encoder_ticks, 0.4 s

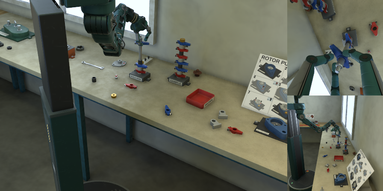R joints -60 43 78 -50 -87 -113, 474 449 246, 33 16 -93, -92 28 -28, 29, tips 0 -13 151, 28 16 152, -20 12 151. Torso joints 732. Base. Camera -292 -1254 1037, 35 77 -53, 91 -40 2
1367,2532,2931,1483,1061,766,29,0,-13,151,28,16,152,-20,12,151,732,0,0,2048

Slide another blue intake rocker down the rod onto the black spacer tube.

1328,2424,2996,1361,1162,900,24,0,-12,151,25,14,150,-17,10,150,732,0,0,2048
